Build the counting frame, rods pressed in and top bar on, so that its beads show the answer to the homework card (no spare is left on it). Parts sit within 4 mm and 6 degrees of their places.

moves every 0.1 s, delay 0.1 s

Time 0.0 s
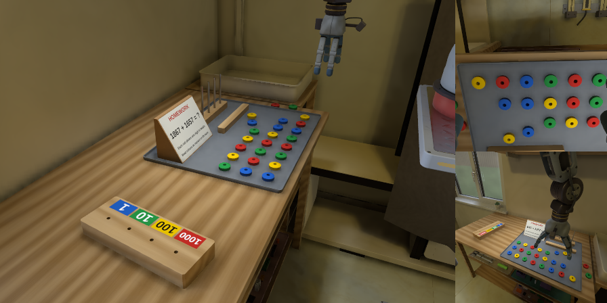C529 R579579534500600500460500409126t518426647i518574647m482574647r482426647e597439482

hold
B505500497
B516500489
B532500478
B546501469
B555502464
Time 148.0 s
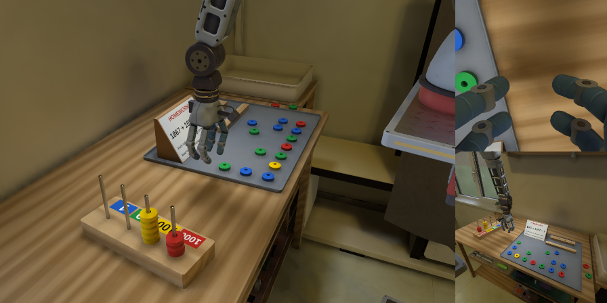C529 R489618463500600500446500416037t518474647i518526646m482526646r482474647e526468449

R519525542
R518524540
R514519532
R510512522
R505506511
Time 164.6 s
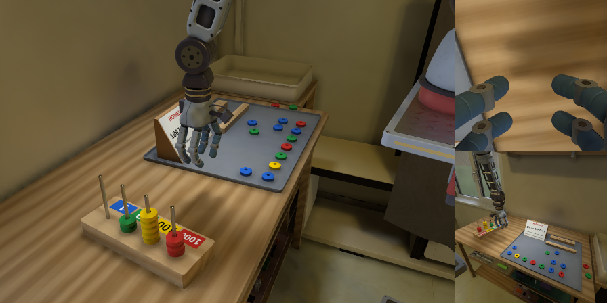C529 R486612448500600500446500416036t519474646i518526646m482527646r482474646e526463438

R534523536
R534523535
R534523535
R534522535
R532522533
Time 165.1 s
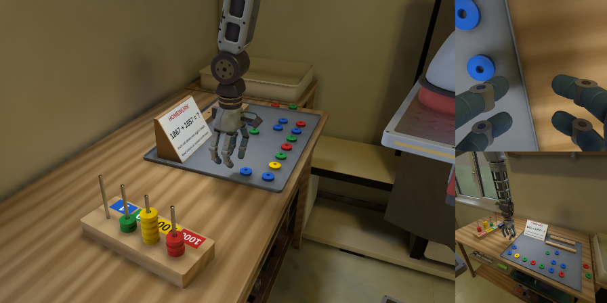C529 R504624467500600500446500416036t519474646i518526646m482527646r482474646e528469455

R526517527
R518511519
R509505510
R503502503
hold
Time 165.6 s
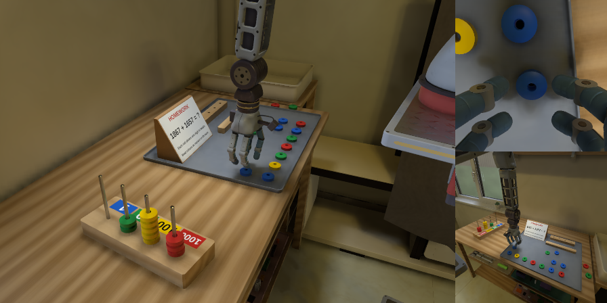C529 R514630478500600500446500416036t519474646i518526646m482527646r482474646e531475468

hold
R500509500t500501500r500501500
R500519499t500504500i500496500m500496500r500504500
R500522499
R500518500t500504500m500496500r500504500
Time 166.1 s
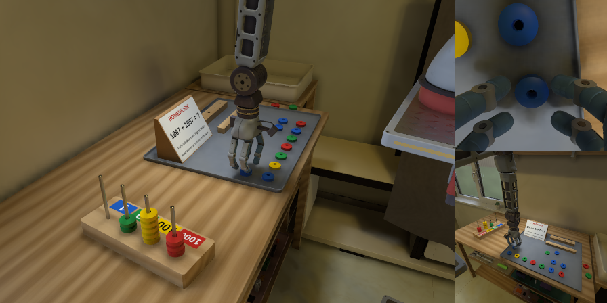C529 R515636478500600500446500416032t519476646i518524646m482525646r482476646e530478469

R500513500t500504500i500496500m500496500r500504500
R500508500t500504500i500496500m500496500r500504500
Rt500504500m500496500r500504500
Rt500504500i500496500m500496500r500504500
Rt500504500i500496500m500496500r500504500
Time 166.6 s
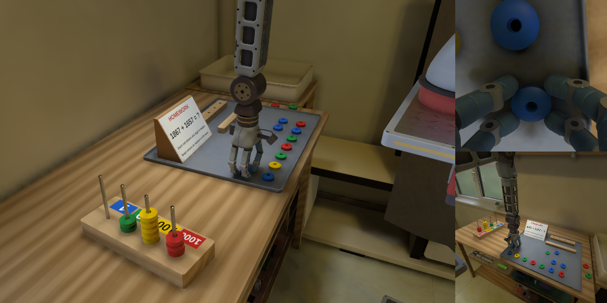C529 R514640478500600500446500416022t519482646i518519646m482520646r482481646e528484470

R500499500t500504500m500496500r500504500
R498490499t500504500i500496500m500496500r500504500
R495481496t500504500i500499500m500496500r500504500
R484475489t499500500m500499500r500501500
R473474481t500503498i500493497m500494497r500507497
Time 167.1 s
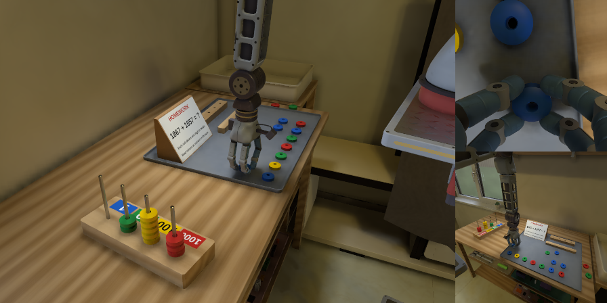C529 R513635476500600500446500416013t519487646i518516647m482515647r482486647e529480468

R464472475t500507497i500486495m500488495r500513495
R461473473t500510496i500484494m500485494r500516493
R459474472
R459475471m500488495
R458476471
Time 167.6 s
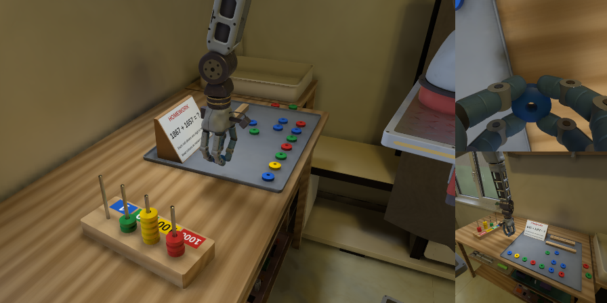C529 R493621463500600500446500416008t519489645i518513646m482512645r482487646e526470453

R458477471
R458478471
R457478470
R456479470
R457480470
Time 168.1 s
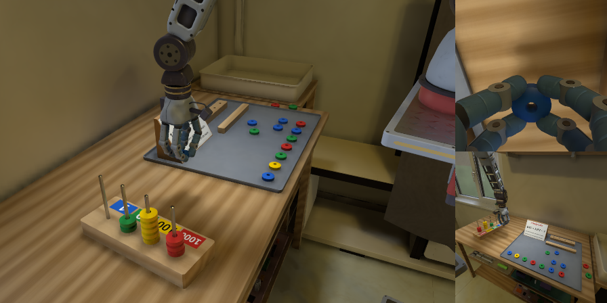C529 R470608447500600500446500416008t519489645i518513645m482512645r482487646e524468438

R457481470
R456482470
R456482470
R456483470
R456485470
